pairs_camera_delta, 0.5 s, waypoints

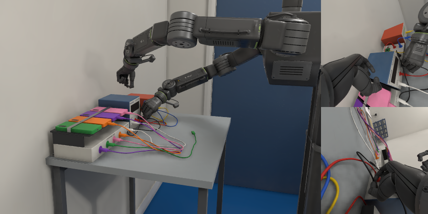R -73 58 1435, -57 81 15, -28 -1 -96, 0, tips 15 31 90, 16 46 92, 6 38 54, -8 35 48, -18 35 44. L -136 -79 1321, -1 97 24, 52 21 -83, 7, tips 15 -26 90, 15 -53 92, 5 -37 62, -8 -34 55, -18 -33 50. Base. Camera 1255, 1 -97 -24

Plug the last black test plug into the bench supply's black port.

R: position x=-10 y=+0 z=+5 rotation rx=+0.0 ry=+0.2 rz=+0.8 thumb thumb_x=+0 thumb_y=+6 thumb_z=-2 index index_x=+1 index_y=-6 index_z=-3 middle middle_x=+0 middle_y=+0 middle_z=-1 ring ring_x=+0 ring_y=+1 ring_z=-1 little little_x=+0 little_y=+0 little_z=+0 | L: position x=+0 y=+0 z=+0 grip=-1 thumb thumb_x=+0 thumb_y=+0 thumb_z=+0 index index_x=+0 index_y=+0 index_z=+0 middle middle_x=+0 middle_y=+0 middle_z=+0 ring ring_x=+0 ring_y=+0 ring_z=+0 little little_x=+0 little_y=+0 little_z=+0 | base forward=+0 left=+0 turn_left=+0.0
